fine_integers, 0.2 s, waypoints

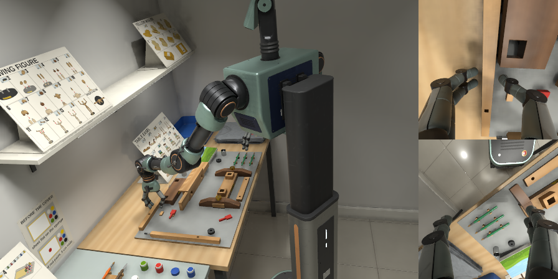R 433 -238 162, 0 0 -100, 0 100 0, 126, tips 0 -75 146, 12 74 147, -12 74 147. L 552 349 28, 0 0 -100, -83 -56 0, 36, tips 0 27 145, 12 -26 147, -12 -26 147. Base. Camera -788 893 992, 75 -51 -42, -62 -77 -15
43279,-23774,16186,6,-31397,27,12610,0,-7490,14558,1151,7365,14673,-1151,7365,14673,55208,34910,2765,-27763,14703,-3,3584,0,2707,14546,1151,-2584,14694,-1152,-2590,14682,0,0,0

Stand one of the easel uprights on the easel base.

43304,-23774,16181,6,-31383,9,12610,0,-7487,14559,1151,7360,14675,-1152,7360,14675,55226,34921,2771,-27760,14701,-3,1292,0,1484,14546,1151,-1289,14694,-1151,-1363,14682,-3,4,1
